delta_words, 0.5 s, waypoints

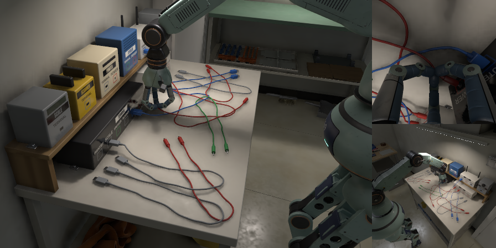R -73 544 947, 0 100 0, -97 0 25, 0, tips 0 -7 133, 9 5 133, -5 3 132. Base. Camera 565, 2 54 84, 100 -4 0

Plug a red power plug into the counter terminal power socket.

R left 7 down 8 away 8 cw 1t500511491i483491487m515492487 B500500500
